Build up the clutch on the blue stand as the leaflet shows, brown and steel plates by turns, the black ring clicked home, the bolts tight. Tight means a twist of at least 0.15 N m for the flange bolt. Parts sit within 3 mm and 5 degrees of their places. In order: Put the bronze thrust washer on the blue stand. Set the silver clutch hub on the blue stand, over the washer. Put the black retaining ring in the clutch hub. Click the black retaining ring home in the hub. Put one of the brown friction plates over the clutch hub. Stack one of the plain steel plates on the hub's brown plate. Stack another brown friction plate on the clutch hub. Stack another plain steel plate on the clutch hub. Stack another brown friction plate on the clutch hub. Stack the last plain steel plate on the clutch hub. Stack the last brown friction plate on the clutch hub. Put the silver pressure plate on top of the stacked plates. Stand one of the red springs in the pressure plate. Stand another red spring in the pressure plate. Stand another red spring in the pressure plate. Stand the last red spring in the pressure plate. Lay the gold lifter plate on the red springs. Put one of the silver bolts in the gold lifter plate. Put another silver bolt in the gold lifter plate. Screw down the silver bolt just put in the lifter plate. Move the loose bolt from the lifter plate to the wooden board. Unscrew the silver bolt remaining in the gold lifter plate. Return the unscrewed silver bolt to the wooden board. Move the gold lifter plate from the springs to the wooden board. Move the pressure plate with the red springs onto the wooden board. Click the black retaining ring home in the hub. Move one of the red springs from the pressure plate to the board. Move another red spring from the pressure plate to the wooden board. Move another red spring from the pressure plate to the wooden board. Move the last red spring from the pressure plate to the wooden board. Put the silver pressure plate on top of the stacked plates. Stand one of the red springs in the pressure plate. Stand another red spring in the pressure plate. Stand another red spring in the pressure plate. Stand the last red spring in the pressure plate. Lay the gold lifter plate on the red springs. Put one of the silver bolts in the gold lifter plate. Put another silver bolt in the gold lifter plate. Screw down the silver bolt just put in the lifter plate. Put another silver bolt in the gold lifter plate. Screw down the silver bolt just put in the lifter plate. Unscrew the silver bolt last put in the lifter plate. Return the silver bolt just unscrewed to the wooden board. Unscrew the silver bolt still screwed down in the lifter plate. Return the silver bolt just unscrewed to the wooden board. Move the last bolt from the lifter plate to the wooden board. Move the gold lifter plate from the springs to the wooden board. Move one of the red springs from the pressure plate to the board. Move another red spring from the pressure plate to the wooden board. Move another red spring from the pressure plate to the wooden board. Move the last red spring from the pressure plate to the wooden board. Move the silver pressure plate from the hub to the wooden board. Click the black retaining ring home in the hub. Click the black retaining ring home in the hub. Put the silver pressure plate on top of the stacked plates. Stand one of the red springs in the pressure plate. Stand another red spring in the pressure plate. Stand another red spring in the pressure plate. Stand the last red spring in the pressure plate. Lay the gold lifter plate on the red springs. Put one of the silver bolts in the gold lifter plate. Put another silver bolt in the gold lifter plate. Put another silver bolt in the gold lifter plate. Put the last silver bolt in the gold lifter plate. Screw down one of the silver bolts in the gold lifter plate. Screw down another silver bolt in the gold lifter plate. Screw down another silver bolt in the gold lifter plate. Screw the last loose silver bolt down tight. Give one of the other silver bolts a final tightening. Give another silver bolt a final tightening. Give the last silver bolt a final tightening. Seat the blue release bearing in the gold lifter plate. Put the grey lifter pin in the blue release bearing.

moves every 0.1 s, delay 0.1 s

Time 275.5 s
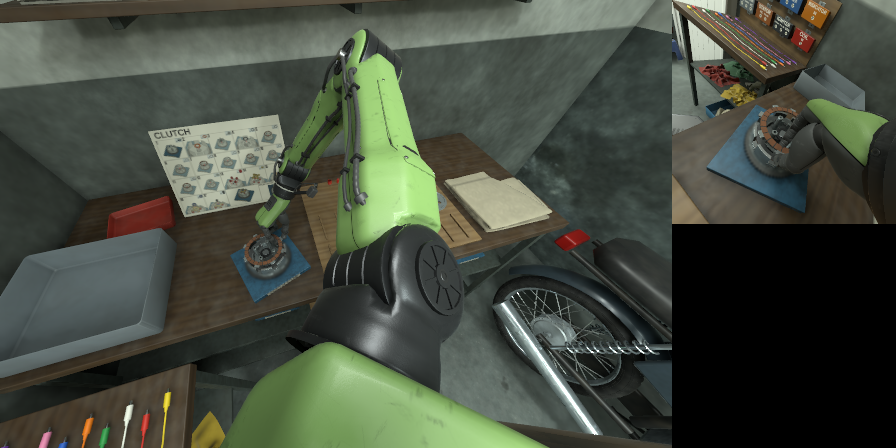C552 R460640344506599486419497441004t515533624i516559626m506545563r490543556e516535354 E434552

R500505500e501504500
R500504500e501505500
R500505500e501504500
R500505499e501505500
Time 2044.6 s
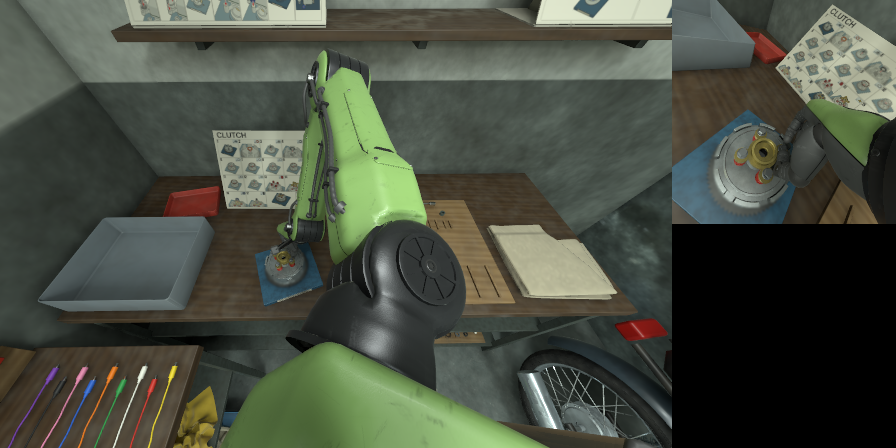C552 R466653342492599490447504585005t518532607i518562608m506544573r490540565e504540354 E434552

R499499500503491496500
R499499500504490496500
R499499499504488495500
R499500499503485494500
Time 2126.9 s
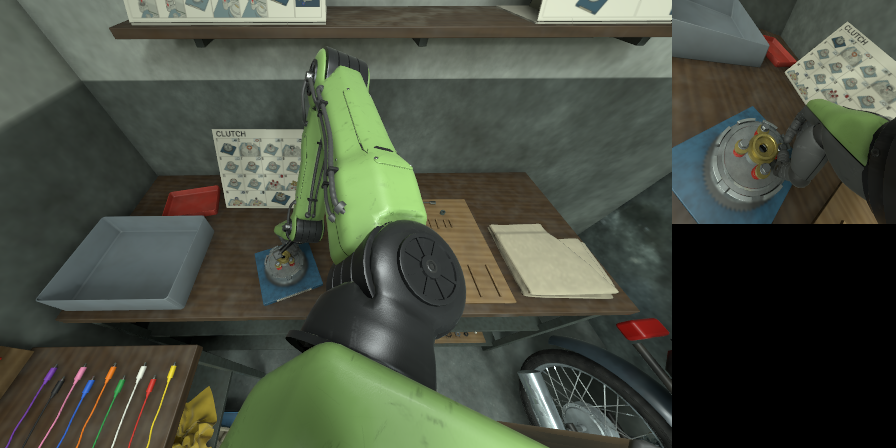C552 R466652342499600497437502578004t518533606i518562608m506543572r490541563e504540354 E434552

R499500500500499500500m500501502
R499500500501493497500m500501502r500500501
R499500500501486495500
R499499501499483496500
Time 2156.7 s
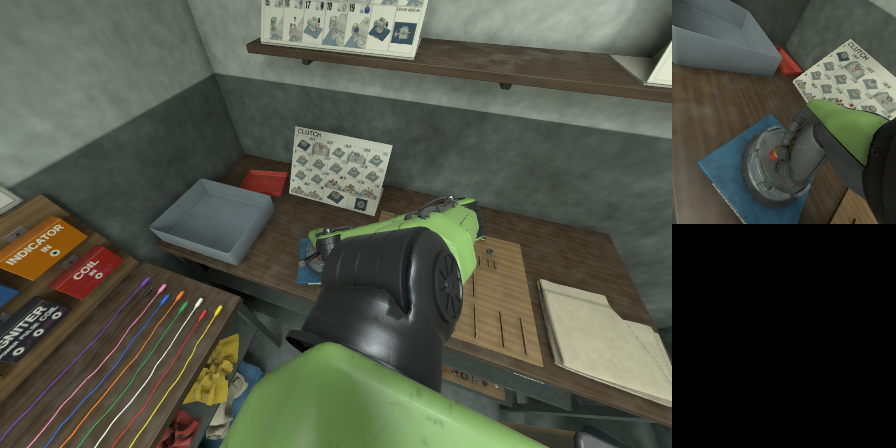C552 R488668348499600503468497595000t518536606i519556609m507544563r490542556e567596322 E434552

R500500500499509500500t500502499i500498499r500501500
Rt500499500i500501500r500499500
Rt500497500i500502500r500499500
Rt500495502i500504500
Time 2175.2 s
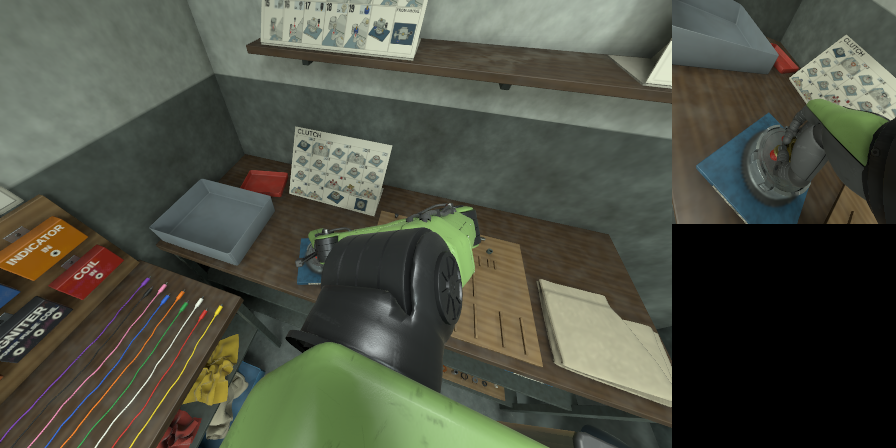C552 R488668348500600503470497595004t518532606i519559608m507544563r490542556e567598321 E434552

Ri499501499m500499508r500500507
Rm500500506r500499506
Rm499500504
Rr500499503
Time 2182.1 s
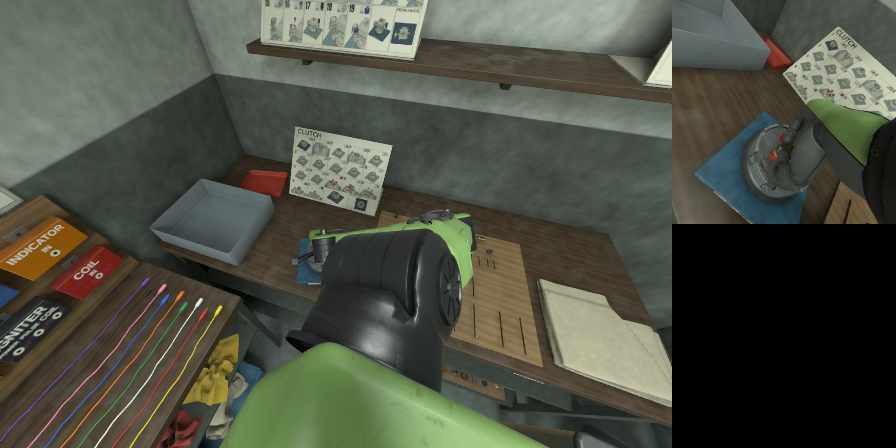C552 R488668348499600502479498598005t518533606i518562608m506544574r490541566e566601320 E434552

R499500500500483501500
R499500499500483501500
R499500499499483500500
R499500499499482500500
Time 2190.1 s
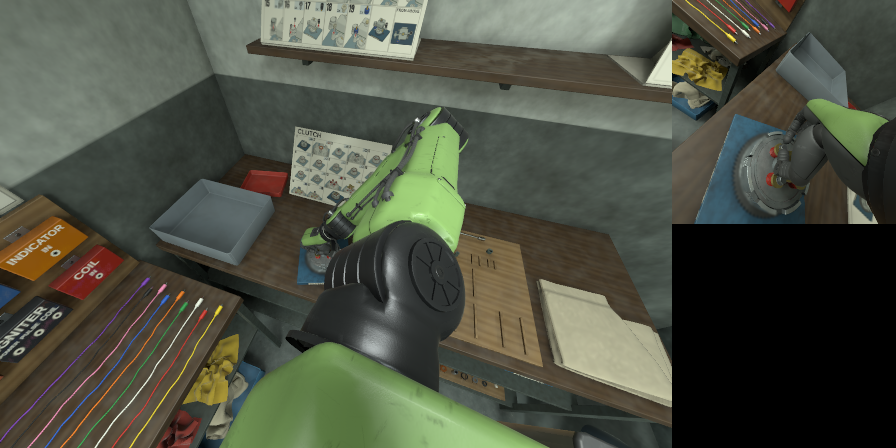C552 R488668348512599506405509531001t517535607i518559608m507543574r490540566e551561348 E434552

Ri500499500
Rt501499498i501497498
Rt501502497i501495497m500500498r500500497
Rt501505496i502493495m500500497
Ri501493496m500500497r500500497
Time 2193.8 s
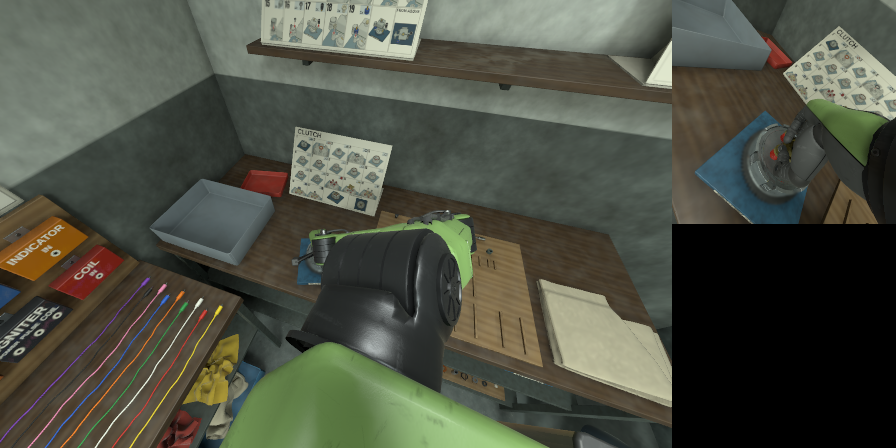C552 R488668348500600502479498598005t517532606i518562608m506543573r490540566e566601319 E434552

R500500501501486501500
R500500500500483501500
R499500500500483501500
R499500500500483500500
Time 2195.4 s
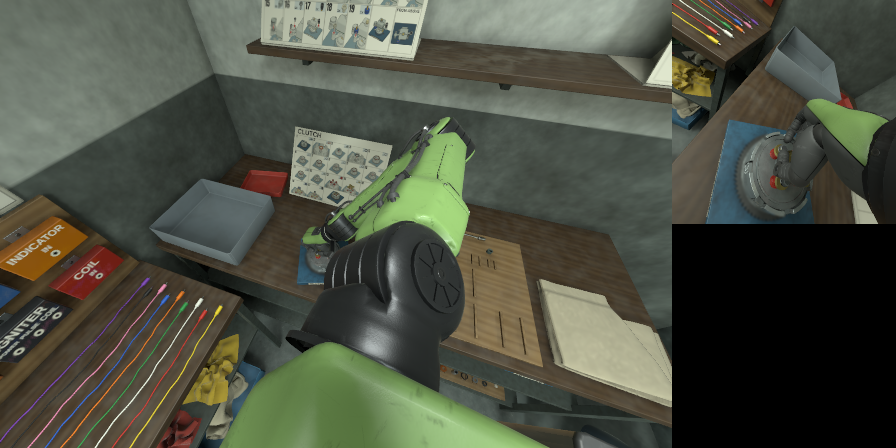C552 R487669348508600502408507539005t517532606i518562608m506543574r490540566e555564346 E434552

hold
hold
R500500500t500504500i500496500
Ri501495500
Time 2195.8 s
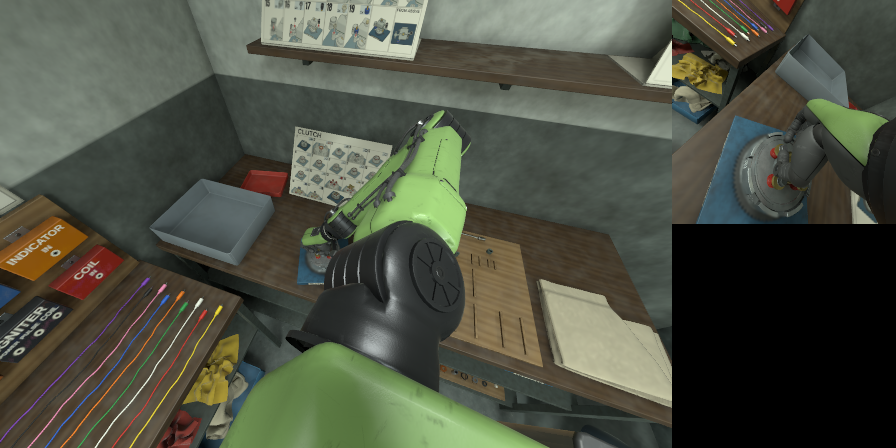C552 R487669348510599504405508531005t517532606i518562608m506543574r490540566e553562347 E434552

hold
Rt500500501i501495500
Rt500497500i500495500
Ri500498500
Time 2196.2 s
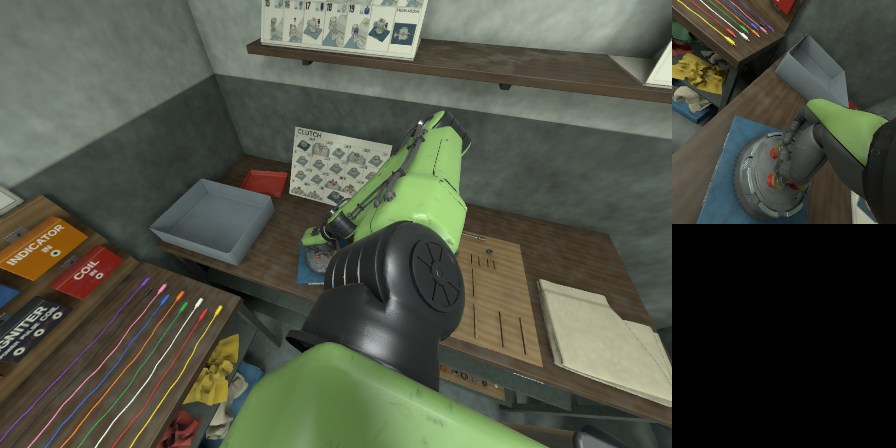C552 R487669348509599504405508531000t517535606i519557608m506543574r490540566e553562347 E434552

Rt500501499i500498498
Rt501505498i501496497m500500497r500500497
Rt501508497i501494496
Rm500500497r500500497
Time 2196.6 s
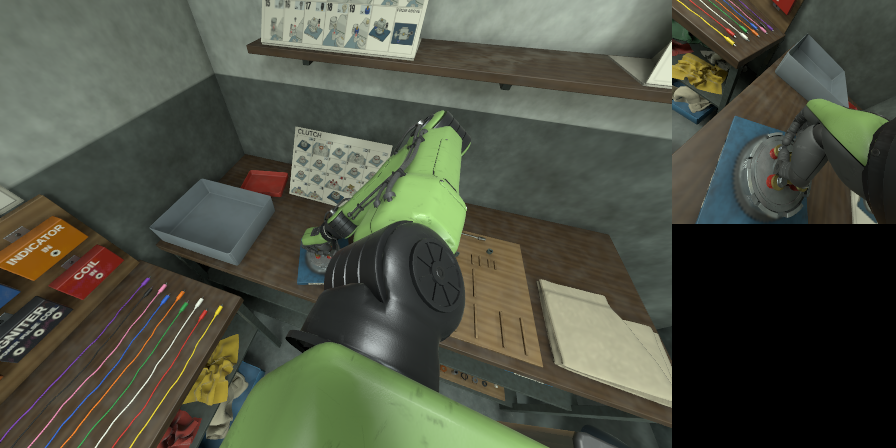C552 R487669348510599504405508531000t517534606i519556608m506543573r490540565e553562347 E434552

Rt501507497i502492496m500500497r500500497
Rm500500497
R500500500500501500500m500500497r500500497
R500500500499506501500m500500497r500501497
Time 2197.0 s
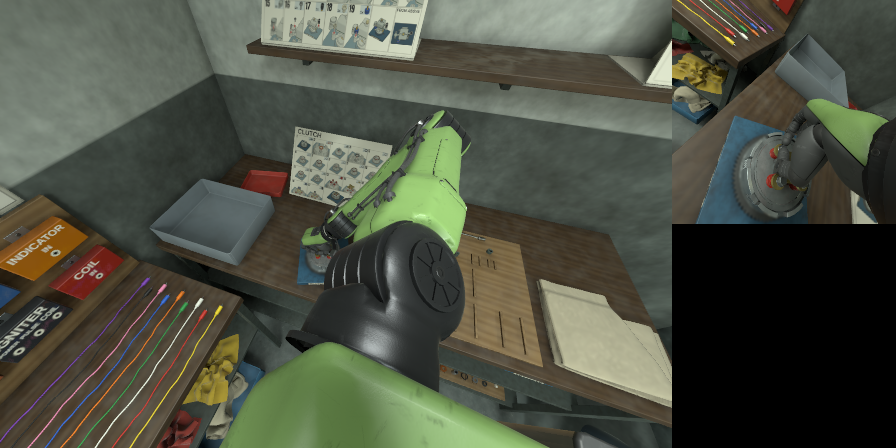C552 R487669348510599504405508531000t518535606i520555608m506543569r490541561e553562347 E434552

R501500500499512503500
R501500499499516504500m500500497r500501497
R501500499499516504500
R501500500499516504500
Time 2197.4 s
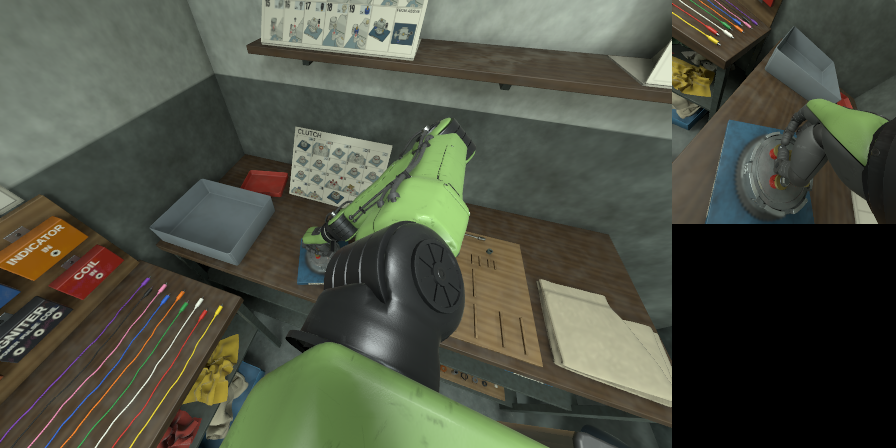C552 R487669349507600501411505545000t518535606i520555608m506543566r490542558e556565345 E434552

R501500500500516503500m500501498r500501499
R501500499501516503500
R500500499501516503500
R500500500501516503500
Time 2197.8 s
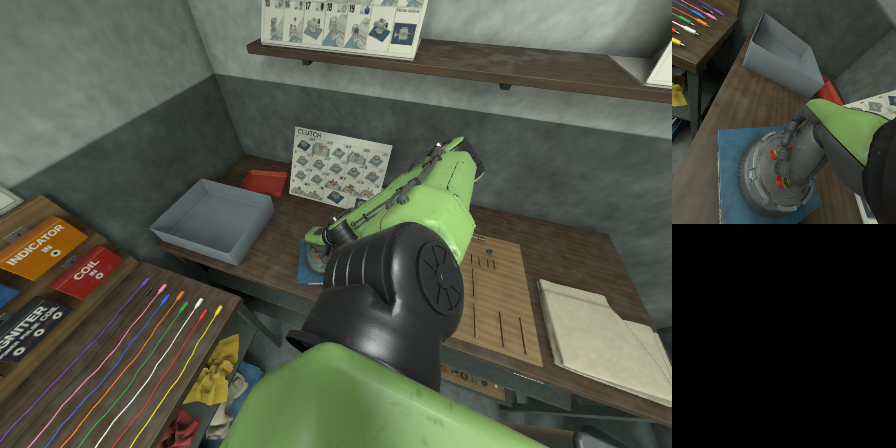C552 R488669348502600500424501565000t518535606i520555608m506544563r490543556e562572339 E434552

R500500500501516502500
R500500499501516502500
R500500499501516501500
R500499500501516500500
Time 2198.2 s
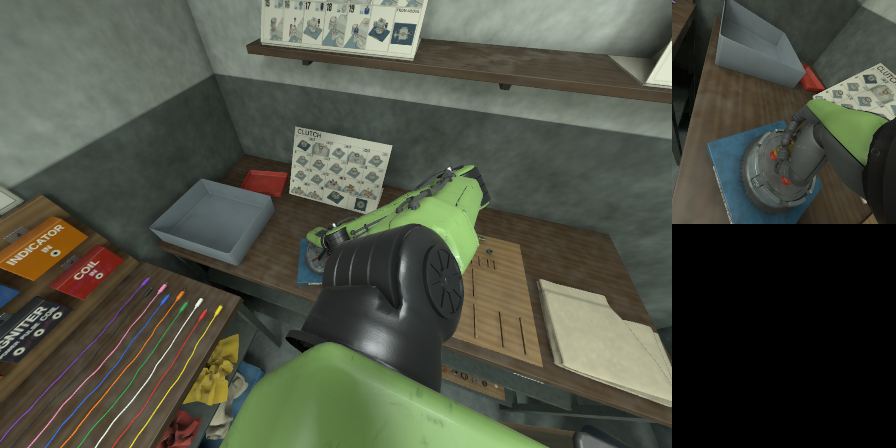C552 R488668348498600501442498581000t518535606i520555608m506544563r490543556e567583332 E434552

R500499500501515500500
R500499500500515500500m500501500
R500499500500515500500t500503498i500495497
R500500500500510500500t500501499i500498499m501500500
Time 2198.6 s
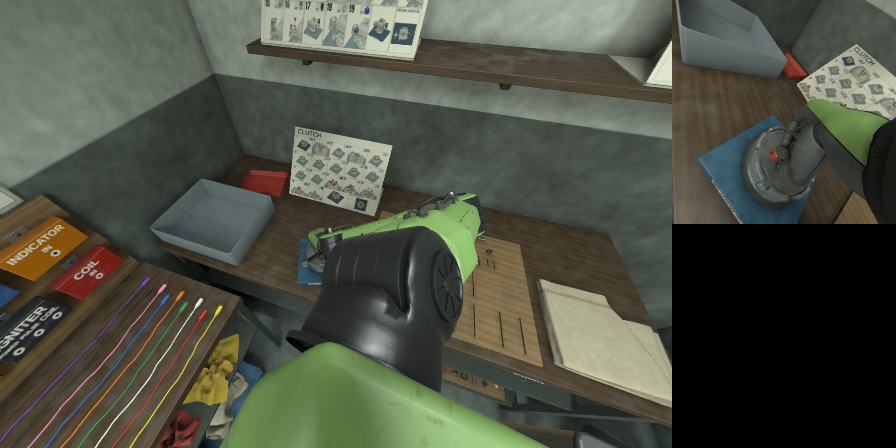C552 R488668348499600503463497593000t518535606i520555608m506545563r490543556e568593324 E434552

Rt500499500i500501500m500499500
Rt500498500i500502500
Rt500496502i500504500
Rt500498500i500506500m500500501r500500501
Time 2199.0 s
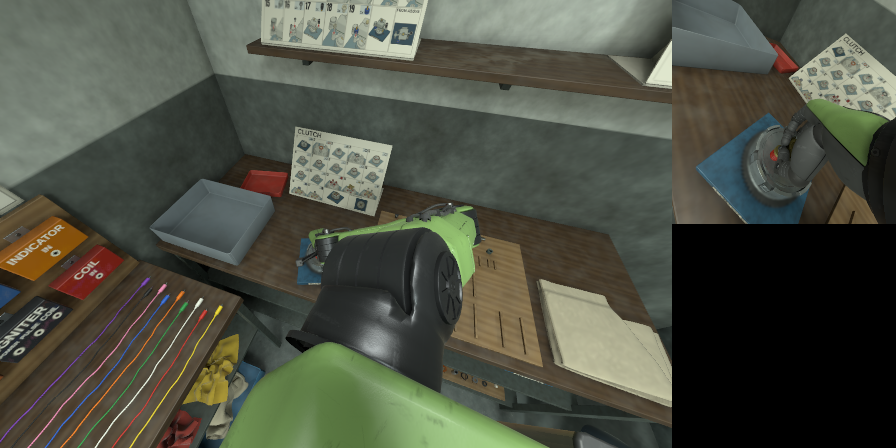C552 R488668348499600503471497596001t518534606i520556608m506544563r490543556e567597321 E434552

Ri499505500m500499506r500499505
Ri498502500m500499508r500497506
Rm500499507r500498507
Rm500500505r500499505
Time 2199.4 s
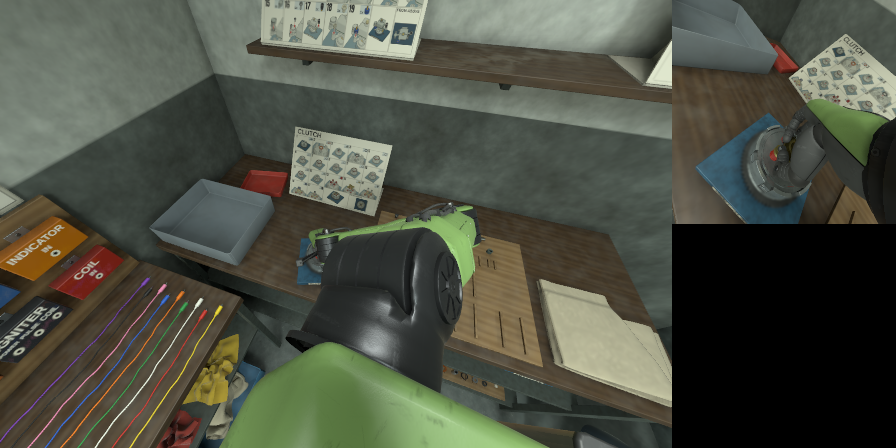C552 R488668348499600503471497596005t518532606i519562608m506543568r490541560e567597321 E434552

Rm500501504r500500504
hold
hold
R500499500500493500500i500500499
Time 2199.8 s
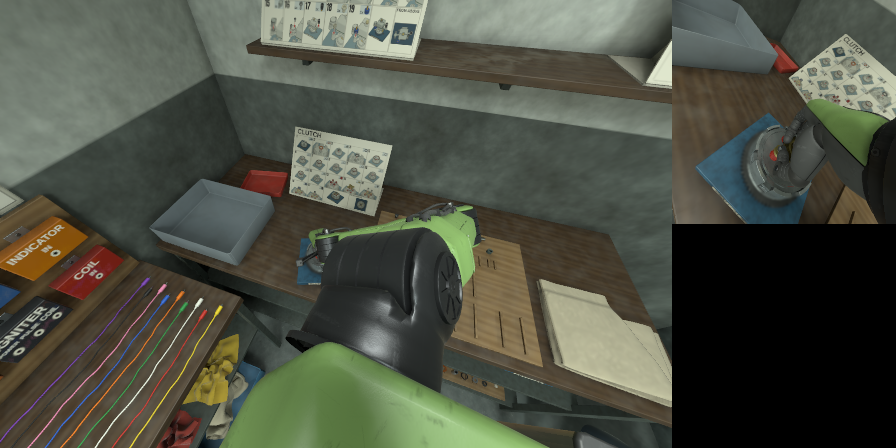C552 R488668348499600503471497596005t518532606i518561608m506544574r490540566e567597321 E434552

R500500500501486500500
R499500500500484500500
R499500499500484500500
R499500499499484499500
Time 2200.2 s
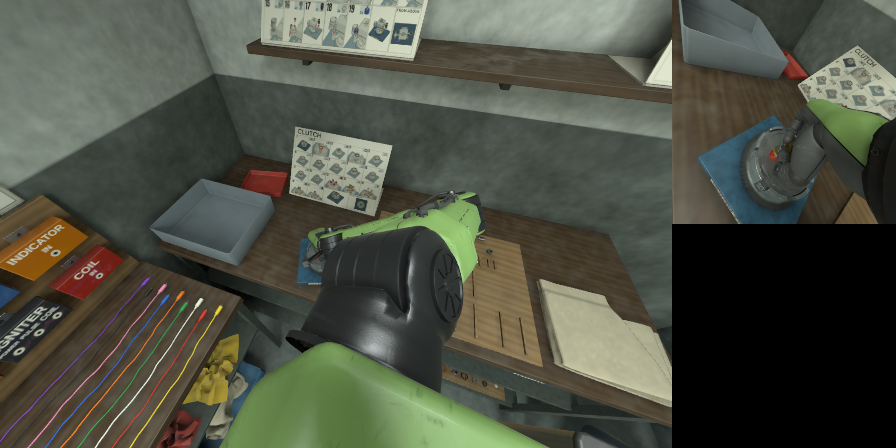C552 R488668349499600503456497590005t518532606i518561607m506544574r490540566e568590326 E434552

R500501499499484499500
R500500499499484499500
R499500500498485498500
R499500500499485498500e488476519
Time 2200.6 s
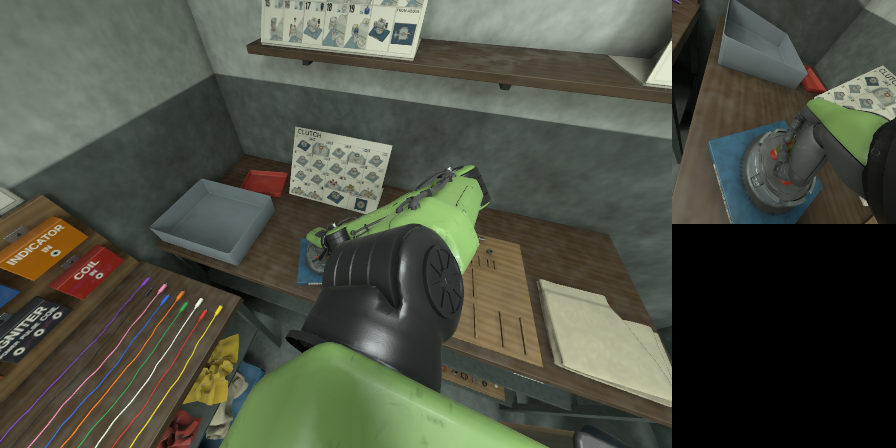C552 R488669348500600501435499576005t518532606i518561607m506544574r490540566e566580334 E434552

R499500500499484497500
R500499500500484497500
R500500499500484497500
R500500499500484496500
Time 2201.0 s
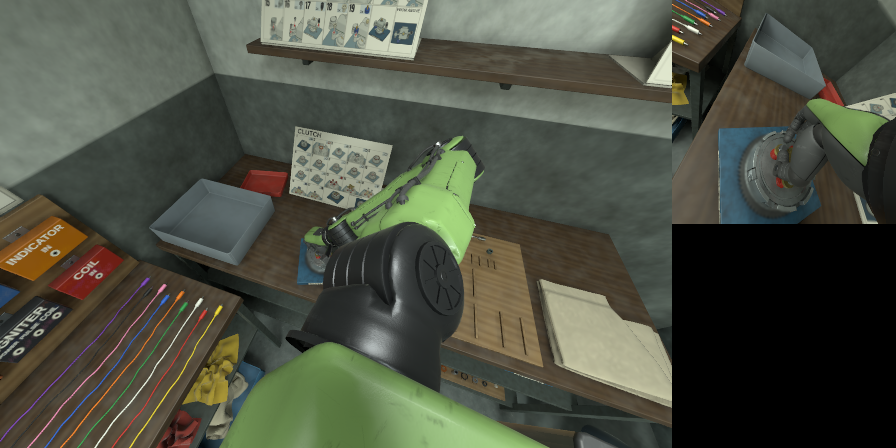C552 R488668348504600501419503559005t518532606i518561607m506544574r490540566e561570341 E434552

R499500500500484496500
R499499500501485497500
R499499499501486497500
R500500499501491498500
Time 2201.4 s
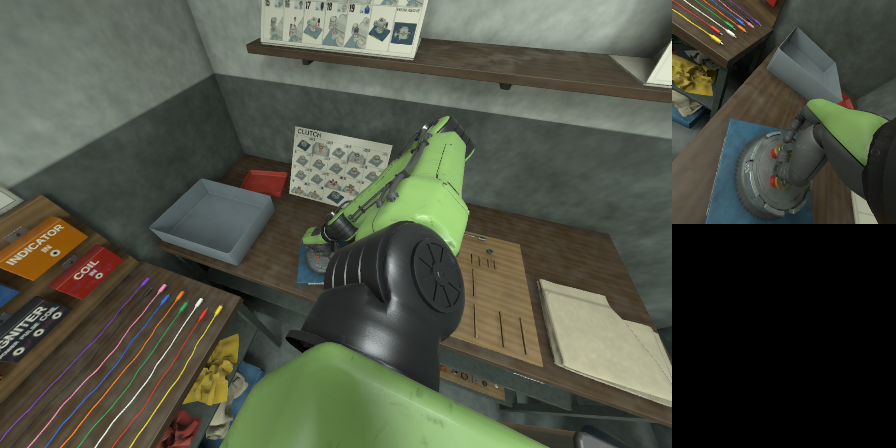C552 R488669348509600503408507539005t518532606i518561607m506544574r490540566e555564346 E434552

hold
R500500500
Rt500504500i500496500
hold
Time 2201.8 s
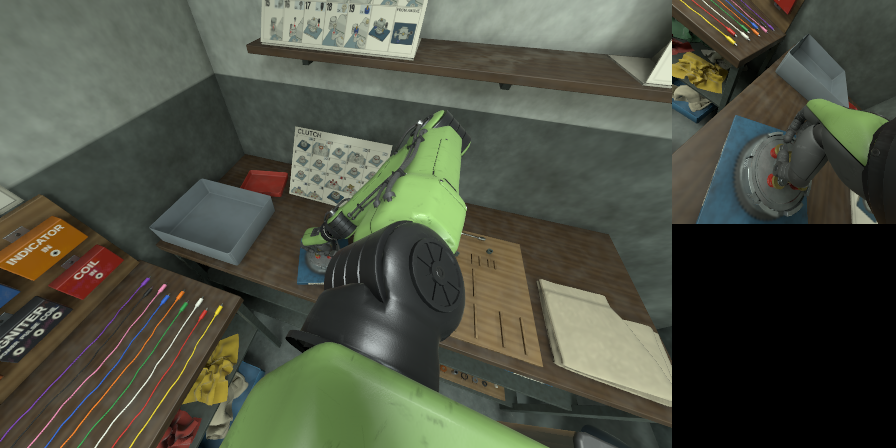C552 R487668348510599504405508531005t518532606i518561607m506544574r490540566e552562347 E434552

Ri500495500
Rt500502500i501495500
Rt500497500i501495500
Rt500499499i500499499
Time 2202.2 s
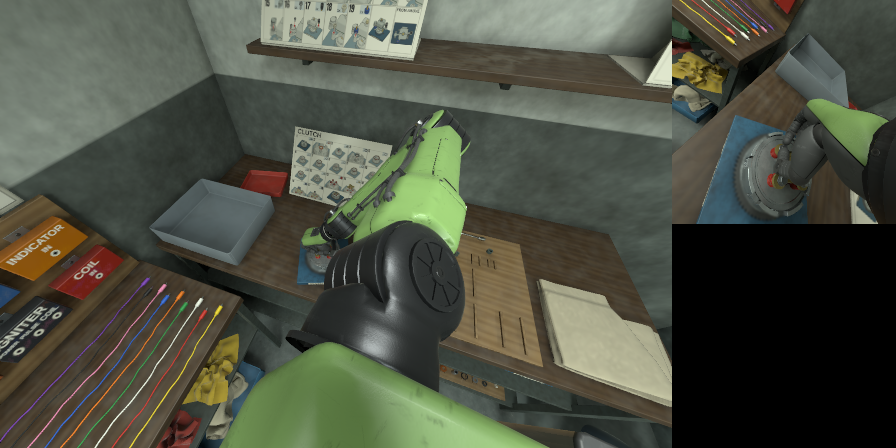C552 R487668348510599504405508531000t518535606i518557608m506544574r490540566e552562347 E434552

Rt500503498i500497497m500500498r500500498
Rt500507497i501494496m500500497r500500497
Ri501494496m500500497
Rt501507497i502492496m500500497r500500497
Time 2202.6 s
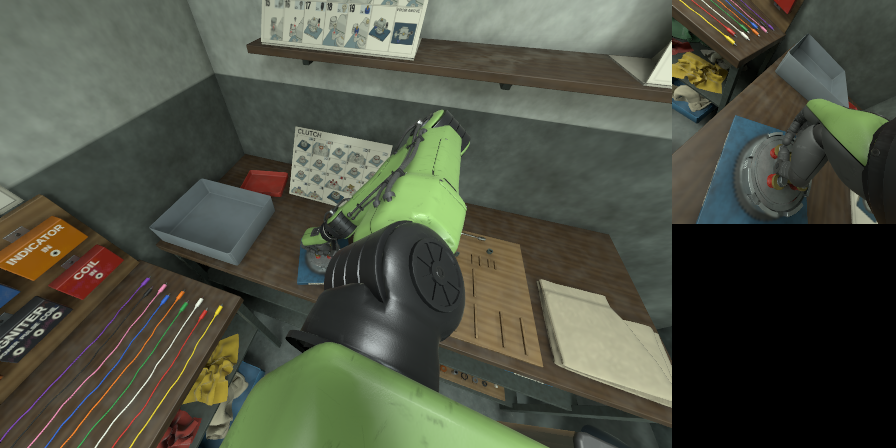C552 R487668348510599504405508531000t518535606i519556608m506544572r490540564e552562347 E434552

Rm500500497r500500497
Rm500500497
R500500499500501500500t500507497m500500497r500501497
R501500499499507501500
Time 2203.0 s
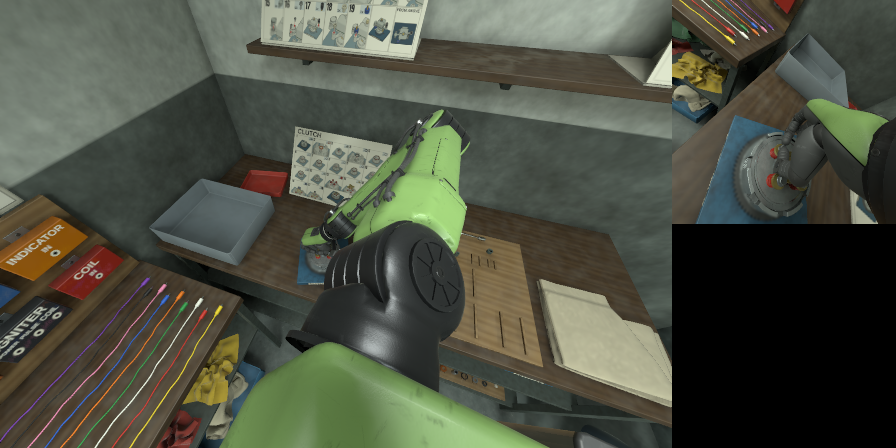C552 R487668348510599504405508531000t519535606i520556608m506544569r490540561e552562347 E434552

R501500500499513503500m500500497r500501497
R501500500499517504500
R501500500499518505500m500500497r500501498
R501500500500518504500
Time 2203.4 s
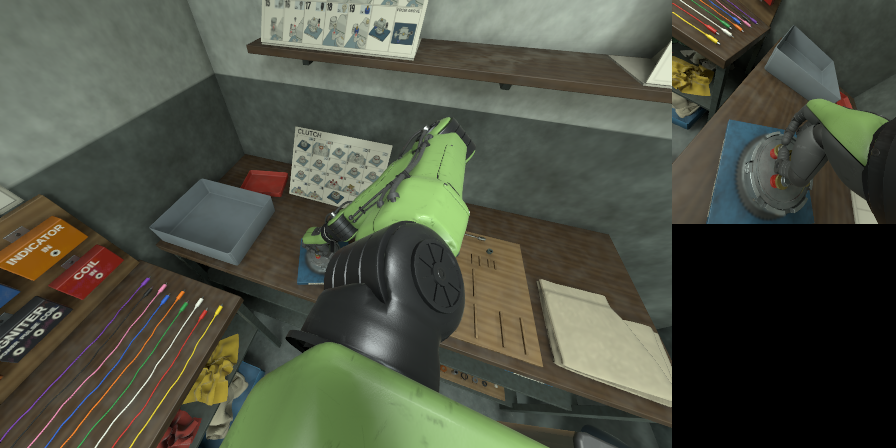C552 R488668348507600502412506546000t518535606i520556608m506544565r490541557e556565345 E434552

R501500500500517504500
R501500499500517504500m500501499r500501499
R501500500501518503500
R501500500502517503500
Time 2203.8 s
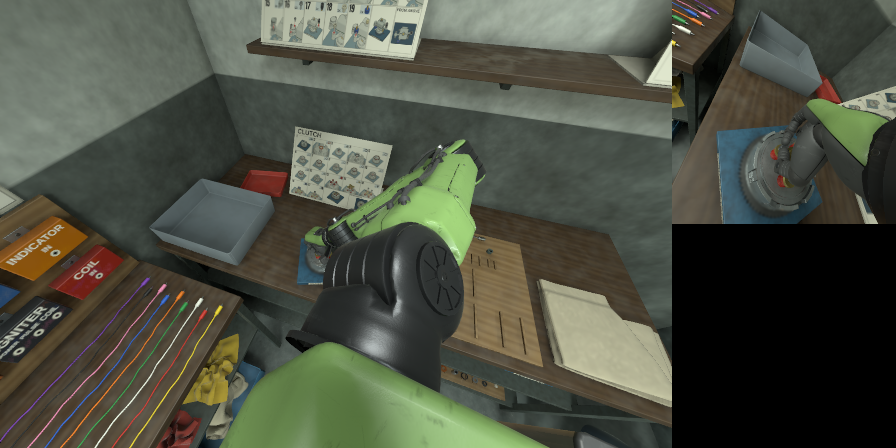C552 R488668348501600500426501568000t518535606i520556608m506544563r490542556e563573339 E434552

R500500500502517502500
R500500500501517501500
R501500500501517501500
R501500500501517500500
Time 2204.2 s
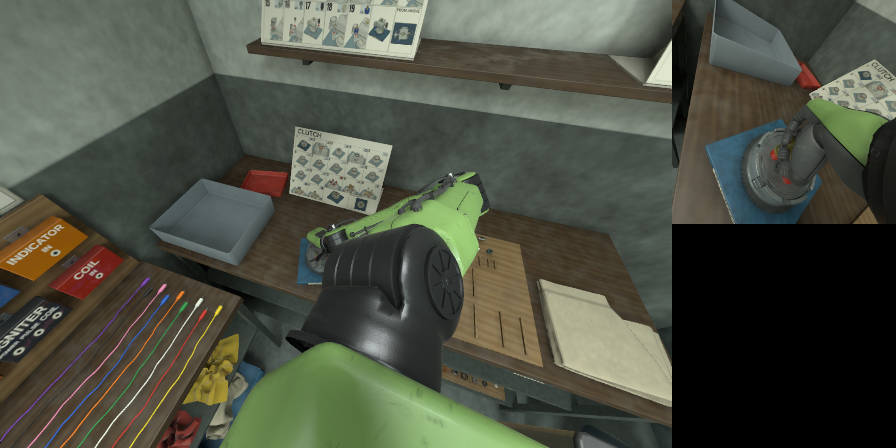C552 R488668348499600502446497584000t518536606i520557609m506545563r490543556e568585330 E434552

R500499500500518500500
R500499500500518500500
R500499500500516499500t500505497i500494496
R500499500500510499500t500502499i500498499
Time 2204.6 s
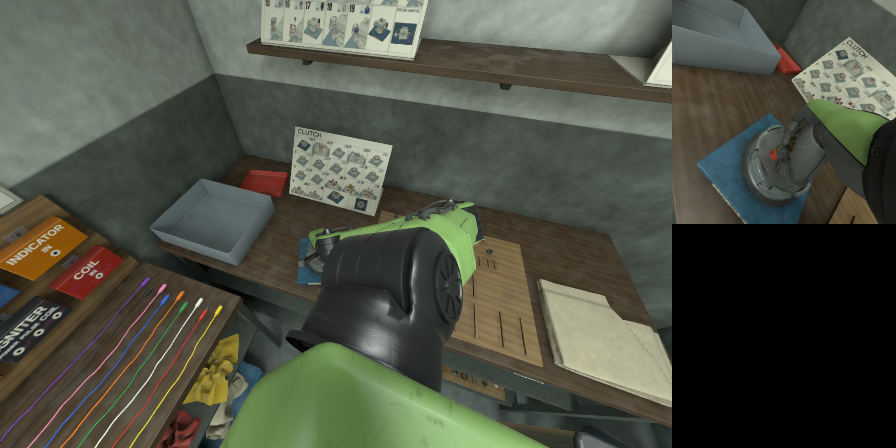C552 R488668348499600503471497596000t518536606i520556608m506545563r490543556e567597321 E434552

R501499500500503500500t500499500i500501500
R501499500t500498500i500502500
Rt500496501i500504500
Rt500498500i500505500m500499503r500499502
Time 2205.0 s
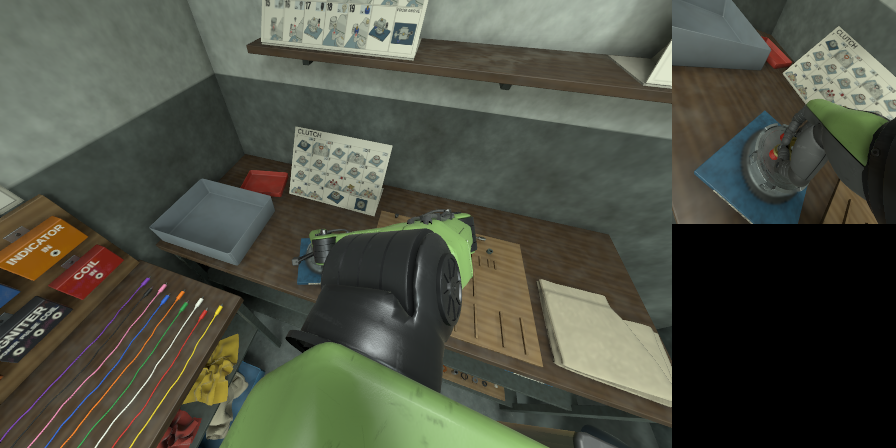C552 R488668348500600502479498598001t518535606i520557608m506545563r490543556e566601319 E434552

Rt500499500i499504500m500499507r500498506
Ri499502500m500498507r500498508
Rm500499507r500498506
Rm500500505r500499504
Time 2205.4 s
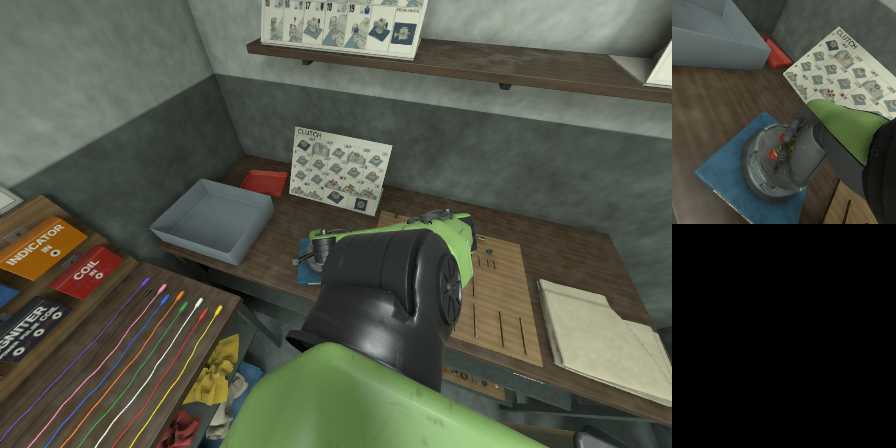C552 R488668348500600502479498598004t518533606i519562608m506544569r490541561e566601319 E434552

Rt500499500r500500503
hold
hold
R499500500500493500500
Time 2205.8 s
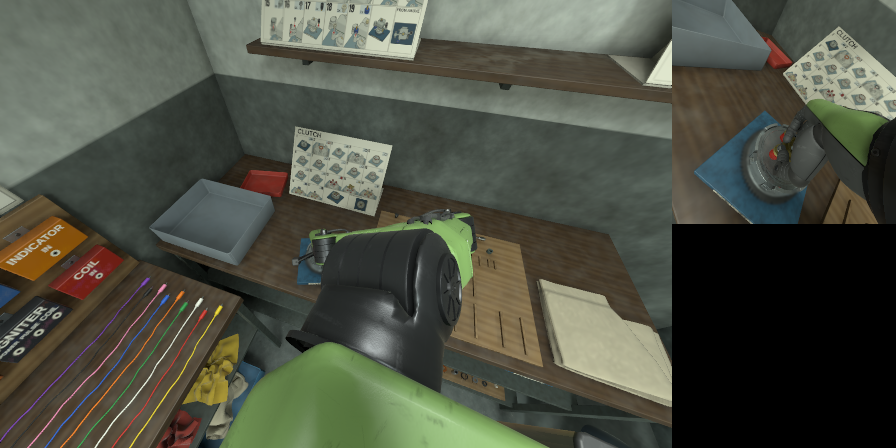C552 R488668348500600502479498598005t518532606i519562608m506544574r490540566e566601319 E434552

R499500500501486501500
R500501500500483501500
R499501500500483501500
R499500500499483500500
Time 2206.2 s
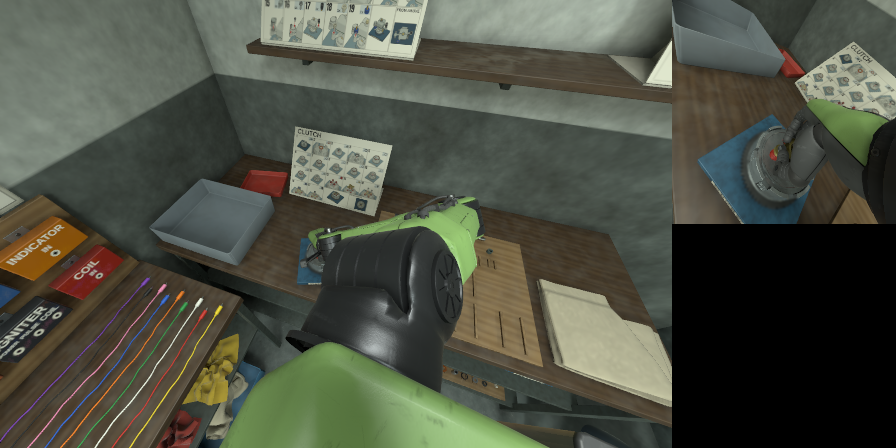C552 R488668348499600503460497591005t518532606i519562608m506544574r490541566e568594324 E434552

R499500499499482500500
R499500499499483499500
R500500500499483498500
R500500500498483498500
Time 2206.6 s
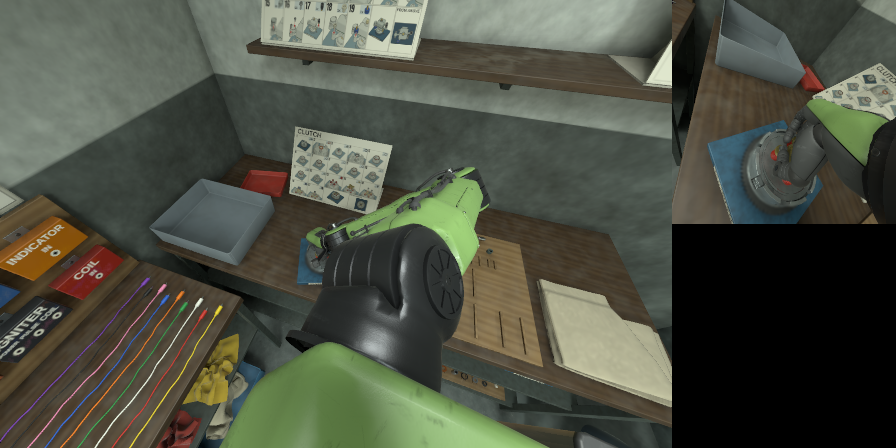C552 R488668348499600501437498578005t518532606i519562608m506544574r490541566e567582332 E434552

R499500499498483497500
R499500500499483497500
R499500500500483496500
R499500500501483496500
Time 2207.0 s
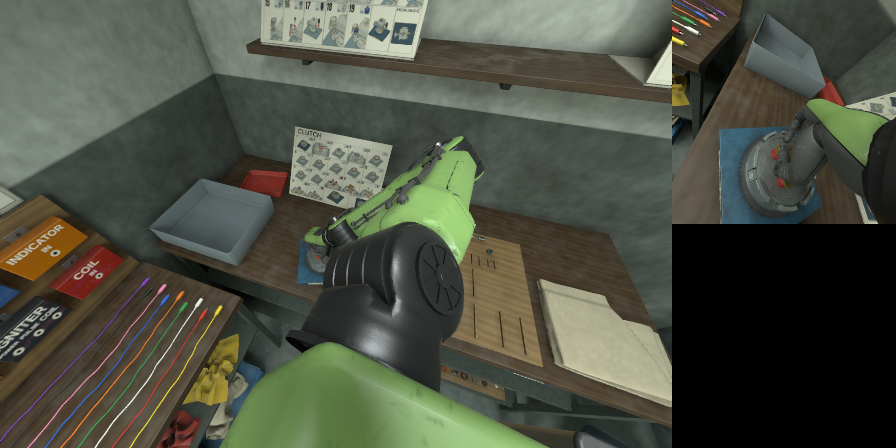C552 R488669348503600500419503559005t518532606i519562608m506544574r490541566e561571340 E434552

R499500500501483496500
R499499499501483496500
R499500499501484496500
R500500500500490497500
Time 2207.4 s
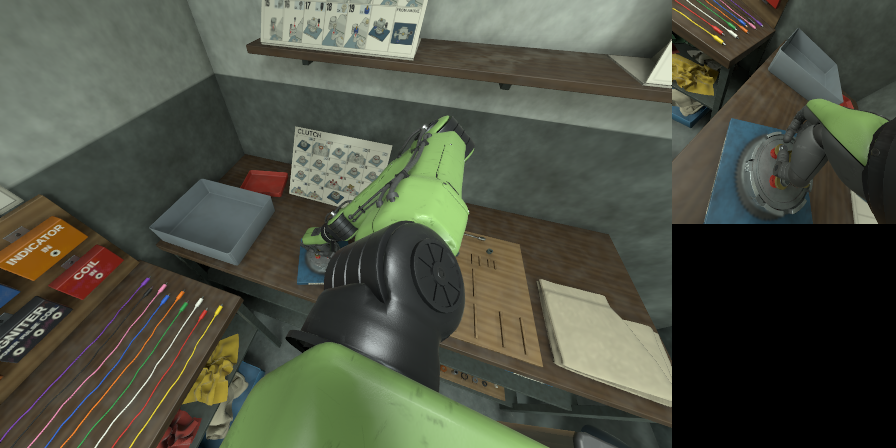C552 R487668348509600503407507537005t518532606i519562608m506544574r490541566e555564346 E434552

R500500500500497499500
hold
Rt500504500i500495499
hold
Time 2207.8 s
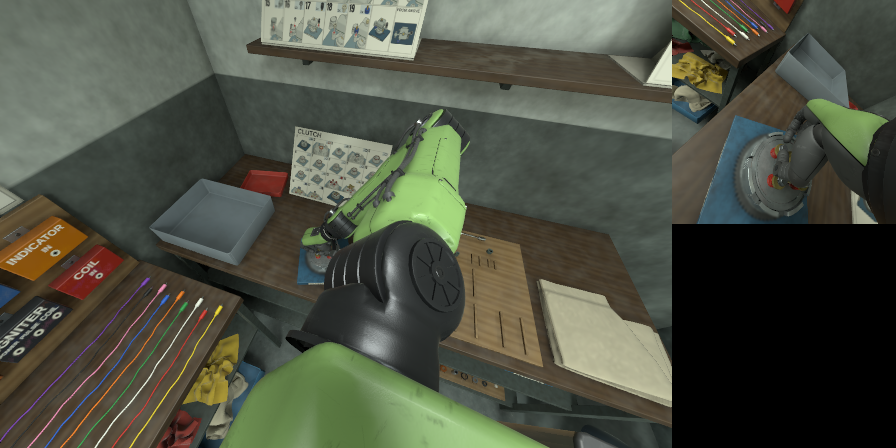C552 R487669348510599504405508531005t518532606i519562608m506544574r490541566e552562347 E434552

Ri500495500
Rt499502500i500495500
Rt500497500i501495500
Rt500499499i500498498
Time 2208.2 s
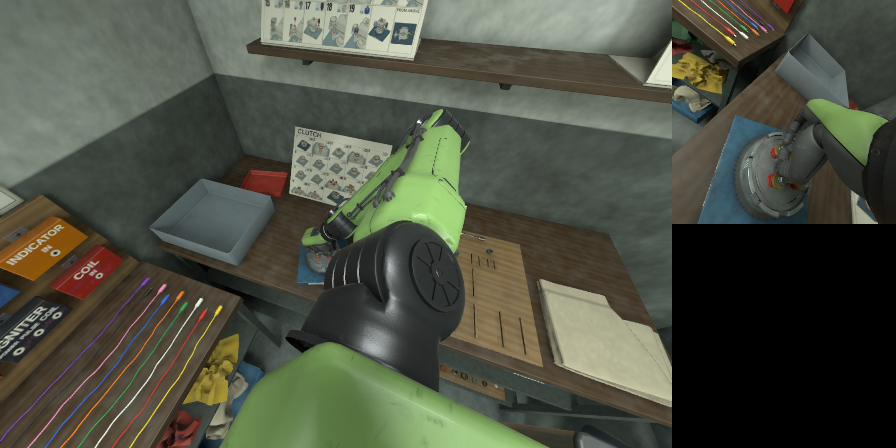C552 R487668348510599504405508532000t518535606i518557609m507544574r490541566e552562347 E434552

Rt501503498i501496497m500500498r500500498
Rt500507497i501494495m500500497r500500497
Rm500500497
Rt501507497i502492496m500500497r500500497
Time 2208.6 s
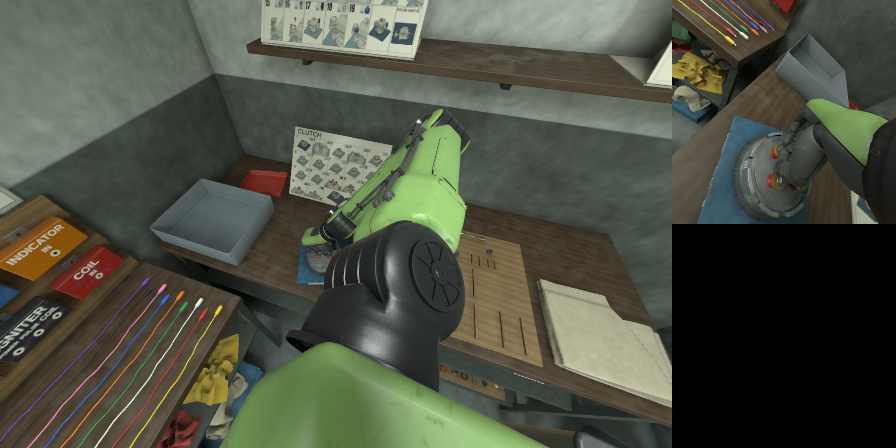C552 R487668348510599504405508532000t518535606i519556608m507544572r490541564e552562347 E434552

Rm500500497r500500497
Rm500500497
R500500499500501500500t500507497m500500497r500500497
R501500499499506501500
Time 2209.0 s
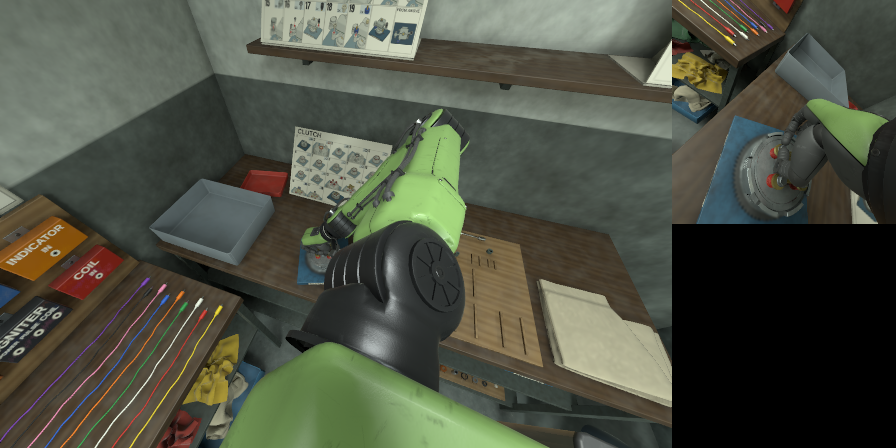C552 R487668348510599504406508532000t518535606i520556608m507544568r490541561e552562347 E434552

R501500499499512503500m500500497r500501497
R501500500499515504500
R501500500499516504500
R501500500500516504500m500501498r500501498
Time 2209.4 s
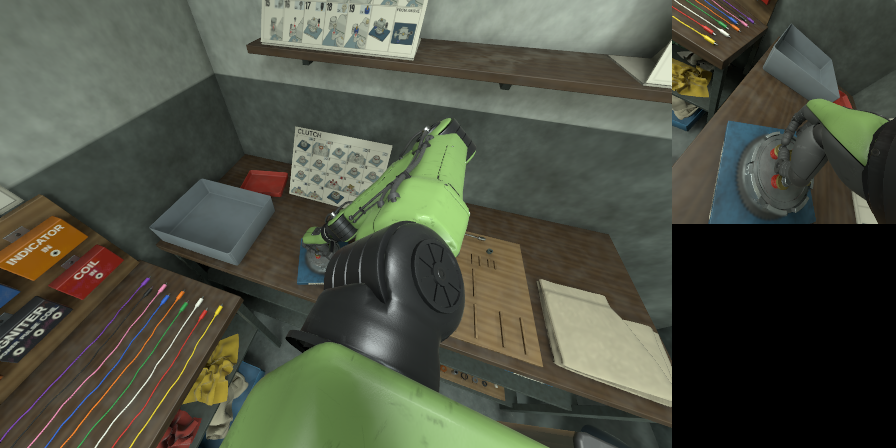C552 R487668348506600501412505548000t518535606i520556608m507544565r490542557e556565345 E434552

R501501499500516504500
R501501499500516504500
R501500500501516503500
R501500500501516503500
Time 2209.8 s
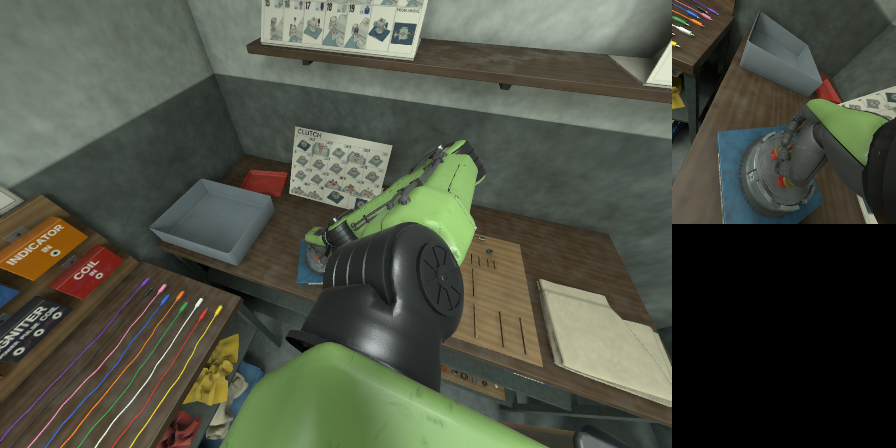C552 R487668348501600500426501567000t518536606i520556608m507545563r490542556e562572339 E434552

R500501500501516502500
R500501500502516501500
R501500500502516501500
R500500500501516501500
